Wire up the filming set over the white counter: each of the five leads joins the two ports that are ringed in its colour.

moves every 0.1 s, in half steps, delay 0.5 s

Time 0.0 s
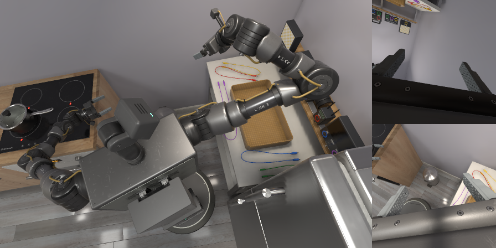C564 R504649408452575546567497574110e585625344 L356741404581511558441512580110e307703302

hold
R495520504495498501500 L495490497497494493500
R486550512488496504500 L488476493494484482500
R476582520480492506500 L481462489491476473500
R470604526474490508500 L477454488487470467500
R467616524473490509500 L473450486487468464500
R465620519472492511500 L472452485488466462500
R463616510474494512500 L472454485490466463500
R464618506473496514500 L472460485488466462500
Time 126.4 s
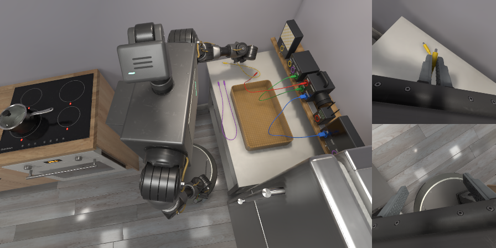C564 R483838271469588463405476521110e462729260 L559769506468574560586497550010e504707458

L566446484503562502500
L564444483503562502500
L562444479502560504500
L558444477501560505500
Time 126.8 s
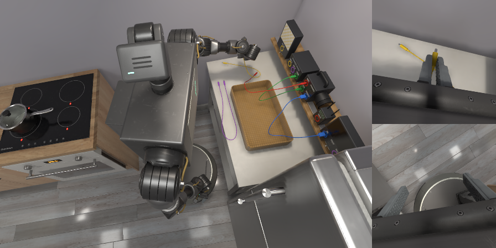C564 R482838271469588463405476521110e462729260 L574758504497571570599495510010e501703464

L558444474501562505500
L553444474500562504500e498438541
L550444472500562504500
L546442470499562506500
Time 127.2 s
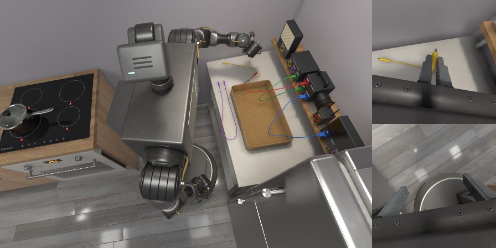C564 R482838271469588463405476521110e462729260 L587748501524570567595497469010e501694473

L543444468496562507500
L540442468496562507500
L536444468496560507500
L529450471496552507500
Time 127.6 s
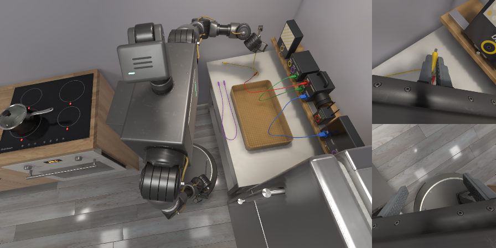C564 R483838271469588463405476521110e462729260 L598737496547570553574501433010e500684480

L523460477495542504500
L514476485496526502500
hold
hold
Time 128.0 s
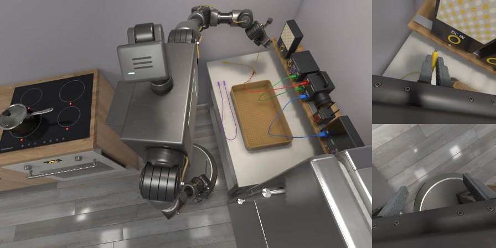C564 R482838271469588463405476521110e462729260 L607724488562574525535502407010e502670487

L500500500
hold
hold
hold
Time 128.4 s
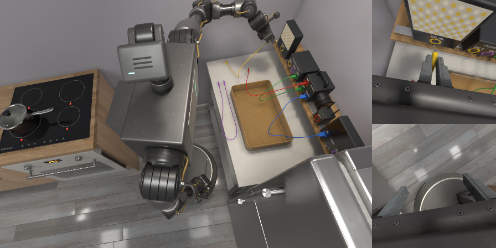C564 R482838271469588463405476521110e462729260 L610719485564576511516500401010e504666488

hold
hold
hold
hold
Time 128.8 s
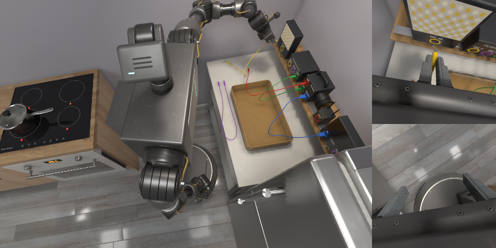C564 R482838271469588463405476521110e462729260 L610719485564576511516500401010e504666488

hold
hold
hold
hold
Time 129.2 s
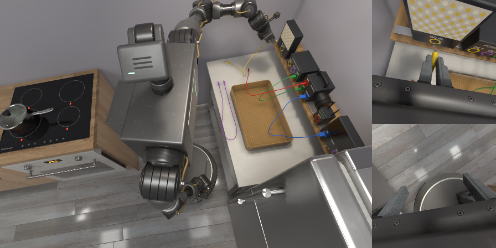C564 R482838271469588463405476521110e462729260 L610719485564576511517500401010e504666488

hold
hold
hold
hold
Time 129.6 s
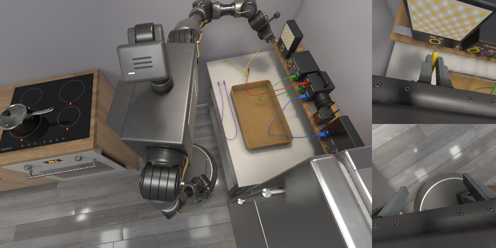C564 R482838271469588463405476521110e462729260 L610719485564576511517500401010e504666488

hold
hold
L512524500
L524548503
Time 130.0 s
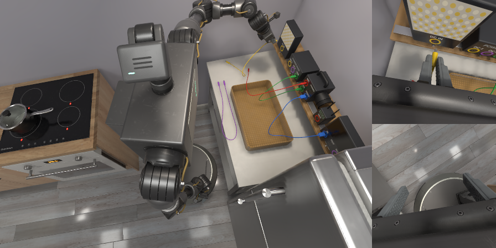C564 R482838271469588463405476521110e462729260 L610719485564576511517500401010e504666488

L535572505
L538574507
L535564505
L530542504
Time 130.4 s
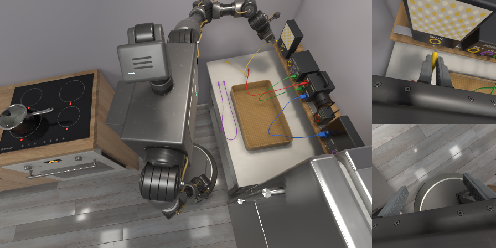C564 R482838271469588463405476521110e462729260 L610719485564576511517500401010e504666488

L526520504
L522506502
L520500503
L515500502
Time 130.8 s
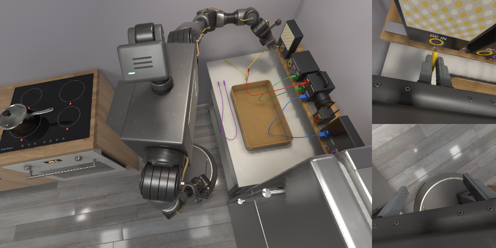C564 R483838271469588463405476521110e462729260 L617733486564576511516500401010e509675483

L517500503
L526498504501500498500
L532500505
L535500507501498498500
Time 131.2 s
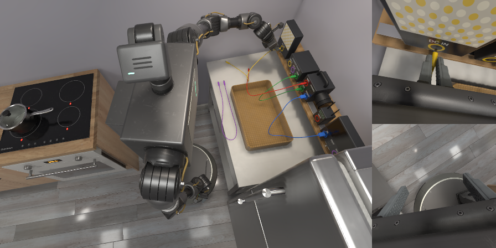C564 R482838271470588463405476521110e462729260 L622737487564576511517500401010e514679479

L535500507500496500500
L529498506499494502500
L529500506500494493500
L527500505503496483500
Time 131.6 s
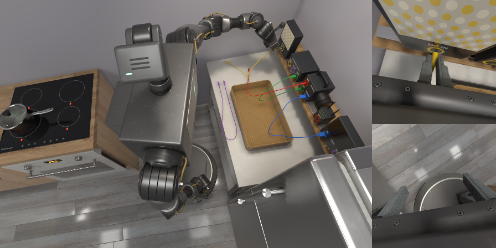C564 R482838271470588463405476521110e462729260 L623737487563577511516501401010e517680477

L529500506502504485500
L526500507500508493500
L518500504499504497500
L511500502500498496500
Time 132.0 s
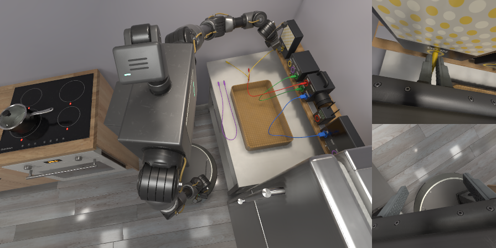C564 R482838271470588463405476521110e462729260 L624737488560579512518501402010e521679475

L508500502500496496500
hold
hold
L505500499
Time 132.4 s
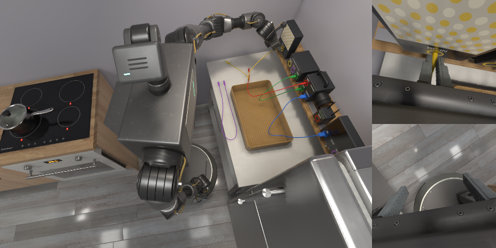C564 R482838271470588463405476521110e462729260 L624737488563577511515501401010e519680476

L500500500
L497500501
hold
R500500500
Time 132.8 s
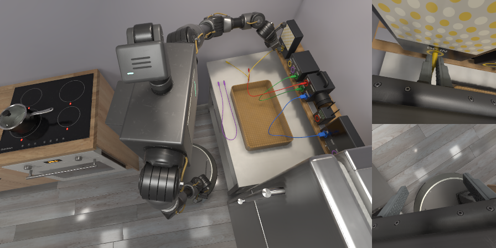C564 R482838271470588463405476521110e462729260 L624737487563577512516501401010e518680477

hold
hold
L499498502500500500513
L501498503
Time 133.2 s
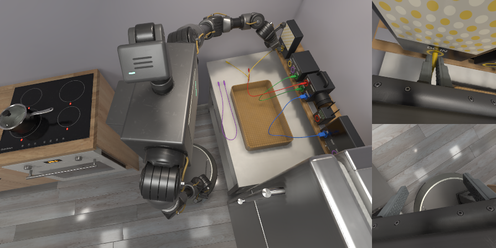C564 R483838271469588463405476521110e462729260 L624737487564576511516501401010e517680477

L502498501
L499498497
L485484493
L465468493
L442458491e446462539
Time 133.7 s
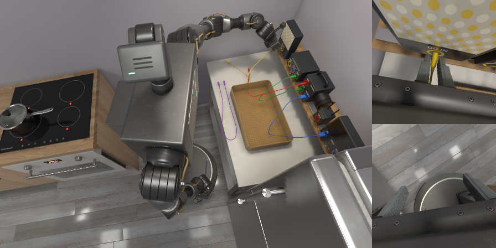C564 R483838271469588463405476521110e462729260 L624737488564576512516501401022e517680477

L427460489
L424466487
L435474488
L460486492
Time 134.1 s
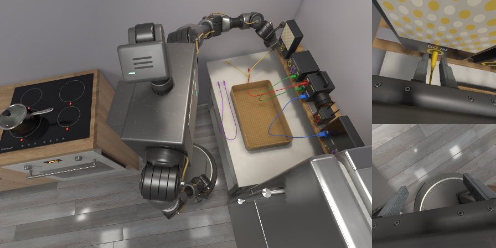C564 R483838271469588463405476521110e462729260 L622734487564576512517501401023e514678479

L484494495
hold
hold
hold
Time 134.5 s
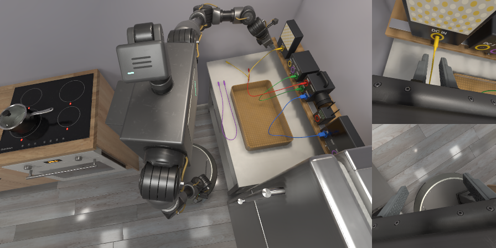C564 R482838271470588463405476521110e462729260 L609728485564576512517501401023e504671486

L482502522499484497512
L463506545501466494500
L443512566502450492500
L435514573502442492500
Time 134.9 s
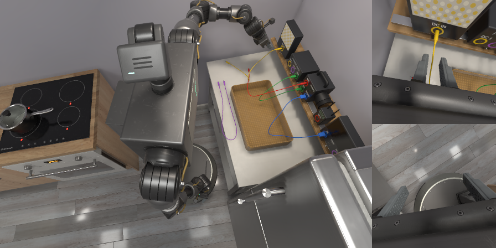C564 R483838271469588463405476521110e462729260 L606726484564576512517501401023e500667488

L432520573501438491500
L436526567501438491500
L437536558499438495500
L440542548498438496500
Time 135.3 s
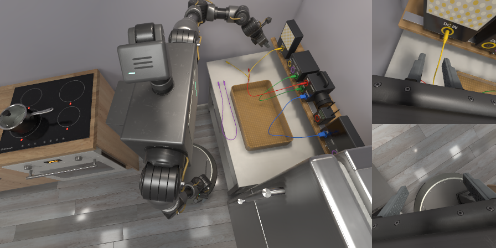C564 R483838271469588463405476521110e462729260 L601727490564574521530501405035e497666489

L442550537498438496500
L445556530497436498500e508578460
L447562522496436500500
L450564517496436500500
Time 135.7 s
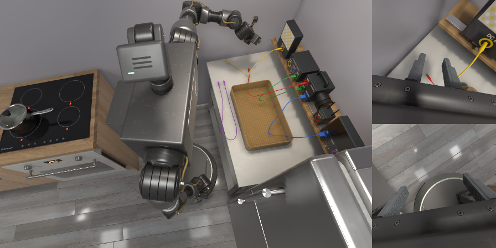C564 R483838271470588463405476521110e462729260 L588731503554571546566498425035e489668489

L453572509495438501500
L454574502495438501500
L455576496493438503500
L457580490495438504500
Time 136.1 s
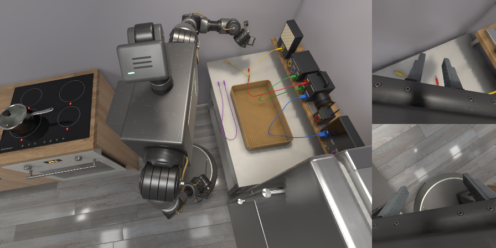C564 R482838271470588463405476521110e462729260 L577741511532571562591495458035e488680484

L459582487495440504500
L462582486495440504500
L467570489495448504500
L474556489496458502500
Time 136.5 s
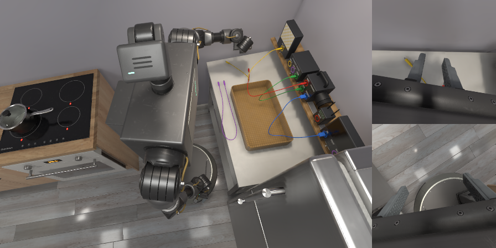C564 R483838271470588463405476521110e462729260 L568755513504574567600495500035e493696473

L484532492497476501500
hold
L498500499500498500500
hold
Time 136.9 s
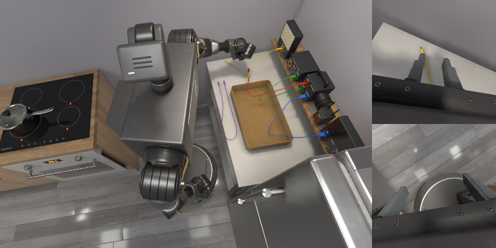C564 R483838271470588463405476521110e462729260 L559773510472576558590499544035e505705461

hold
L491524515500502500500
L481546531
L475558537500504500500
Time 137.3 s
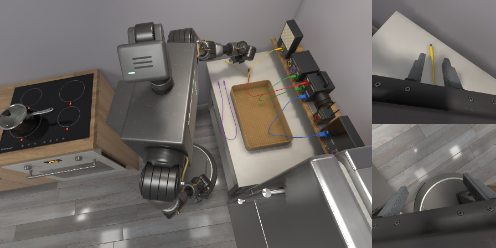C564 R483838271469588463405476521110e462729260 L557777509466577554584500554035e508705459

L480552532498504499500
L487544522
L493536512
L498532503
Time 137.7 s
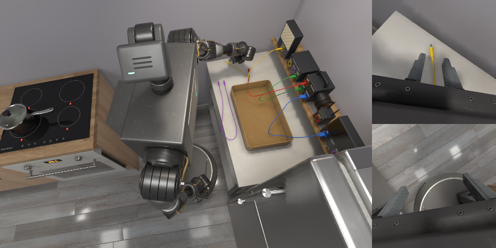C564 R483838271469588463405476521110e462729260 L556780511466577554585500553035e509705459

L498528503
hold
hold
L500504500
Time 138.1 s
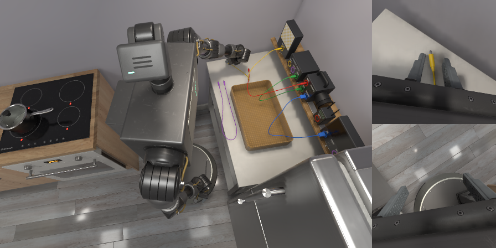C564 R483838271470588463405476521110e462729260 L552790517467577554585500552035e513704459

L500504500500500500465
hold
hold
hold
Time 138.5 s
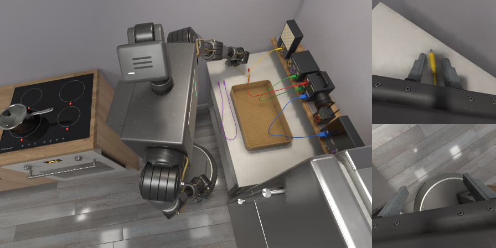C564 R483838271469588463405476521110e462729260 L552794517467577554585500552035e518703456

hold
hold
hold
hold
hold
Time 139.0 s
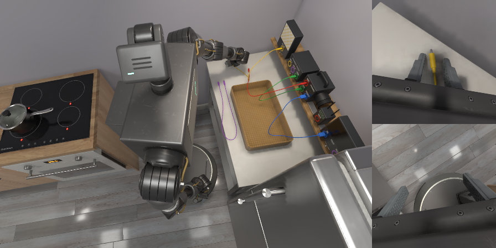C564 R483838271470588463405476521110e462729260 L552794517467577555585500552035e519703456

hold
hold
hold
L498472499e466496526
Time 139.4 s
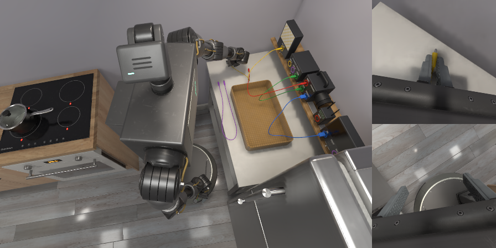C564 R483838271470588463405476521110e462729260 L552794517467577555585500552010e519703456

L501436498498504499500
L510404495500514496500
L519394484502528492500
L531398472506542490500
L542408465506554487500
L549420457505560484500
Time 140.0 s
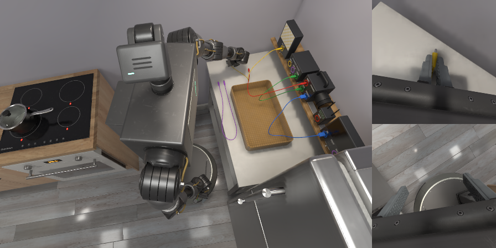C564 R483838271469588463405476521110e462729260 L552793517467577554585500552010e517703457

L553424455503562483500e440458545
L556426450502562485500
L560428448500562484500
L566430442498564485500
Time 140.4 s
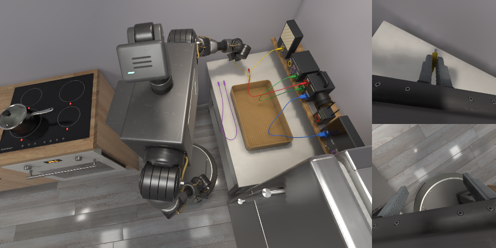C564 R482838271470588463405476521110e462729260 L556774514480578560593495537010e499703465

L568432438495564485500
L571434438492564486500e494428545
L573436434492564486500e502432539
L577436432489564487500e512440531
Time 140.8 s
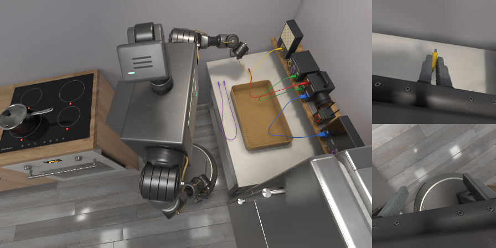C564 R483838271469588463405476521110e462729260 L566760505513576563599485498010e487696473

L579438428488564488500e520456521
L581438428488564488500e532462517
L583442424487564490500
L583442424486564492500
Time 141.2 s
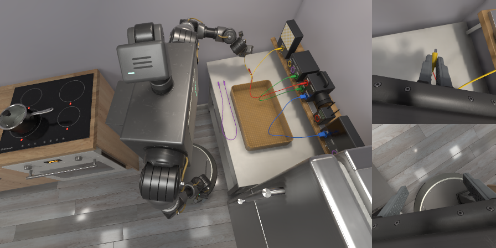C564 R483838271469588463405476521110e462729260 L580745493548575546585473454010e484680484

L583442424484562492500
L574448432485556493500
L560456443489546495500
L538472465493530496500
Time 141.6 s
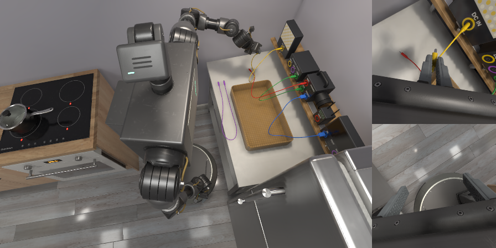C564 R483838271470588463405476521110e462729260 L593735481566573520561465429010e487674487

hold
hold
hold
hold
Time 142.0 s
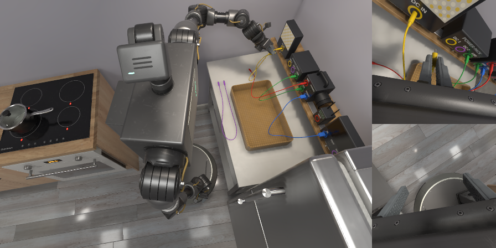C564 R483838271469588463405476521110e462729260 L609725467571569485527455415010e499671487

L513520489
L528544477
L539564470
L542566469
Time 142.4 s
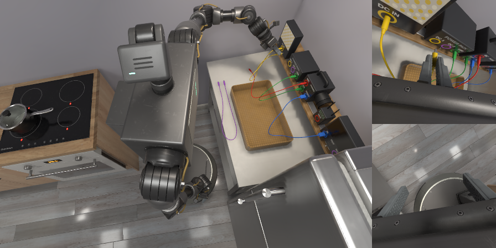C564 R483838271469588463405476521110e462729260 L614721463569568474514452413010e504672485

L539554474
L532538482
R498500499 L527518493
L522508499
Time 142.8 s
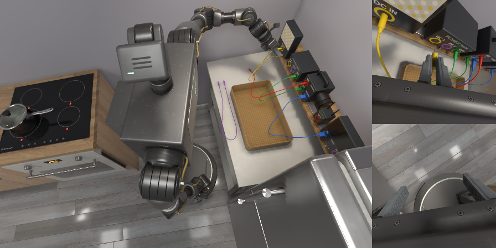C564 R483838271470588463405476521110e462729260 L617727460569567474514452413010e508678481

L520500503
L517500503
L517498503
L521498504
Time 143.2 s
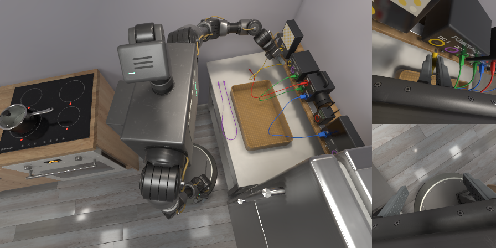C564 R483838271469588463405476521110e462729260 L624736456569568474514452413010e515684475

L527500505
L532500505500498500500
L526500507500498504500
L525498506499498506500
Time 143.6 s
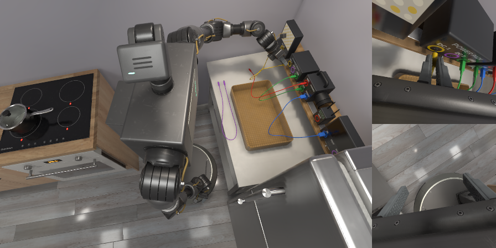C564 R482838271469588463405476521110e462729260 L627737456569568474514452413010e518684474

L525500506501494498500
L525500506503490488500
L525500506502494485500
L523500505501504491500
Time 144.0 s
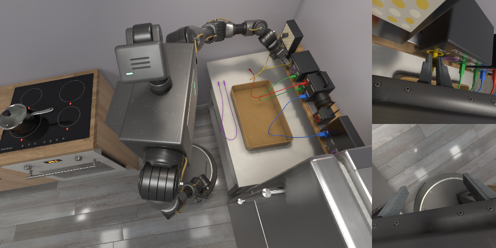C564 R482838271470588463405476521110e462729260 L629737456568569473514452413010e522684472

L514500504500502496500
L506498501499496497500
L504498500
hold
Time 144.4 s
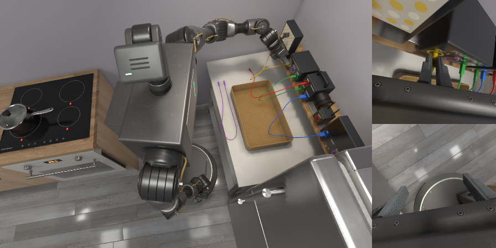C564 R482838271470588463405476521110e462729260 L630737456568569475516453413010e522684472

hold
L503498499
L497500501
hold
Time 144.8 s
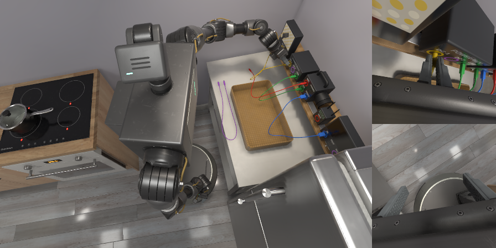C564 R482838271470588463405476521110e462729260 L630737456568569474514453413010e521684473

hold
R500500500
hold
hold
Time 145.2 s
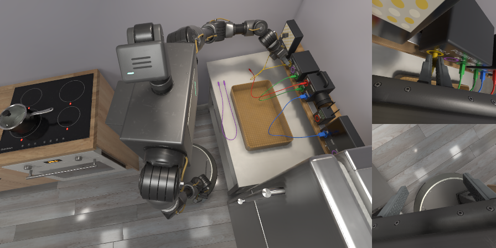C564 R482838271469588463405476521110e462729260 L630737456568568474515452413010e520684473

L499500502500500500513
L500500500
hold
L497496501
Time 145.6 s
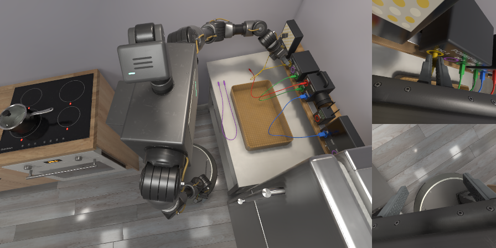C564 R483838271469588463405476521110e462729260 L630737456569568474515452414010e520684473

L484484504
L464472509
L440464510
L425464508
L422468504e430458546
